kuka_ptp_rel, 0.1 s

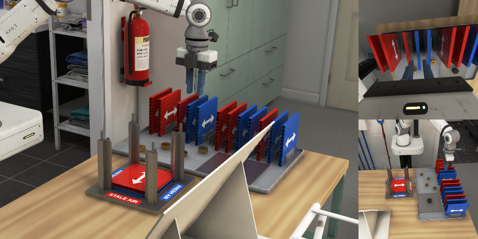R joints -29 42 65 0 73 -61, 640 316 159, -1 -1 -100, 100 -1 -1, 23. Torso joints 495. Base. Camera 1337 -1061 643, -45 82 -35, 87 49 3

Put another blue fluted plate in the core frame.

PTP_REL {A1 0.07, A2 0.38, A3 0.33, A4 0.00, A5 -0.68, A6 -0.07}
